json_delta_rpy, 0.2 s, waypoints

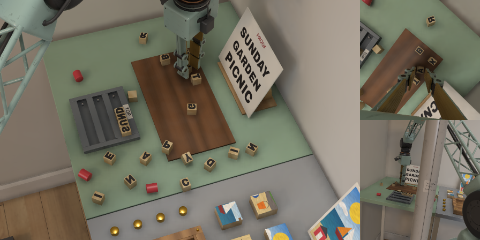R 786 494 44, 0 0 -100, 86 50 0, 34. Camera 397 -495 1274, 20 55 -81, 94 -33 1

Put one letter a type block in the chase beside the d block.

{"arm": {"position": {"x": -0.1, "y": -0.1, "z": 0.0}, "rotation": {"roll": 0.0, "pitch": -0.1, "yaw": 0.0}, "grip": 0.07}}
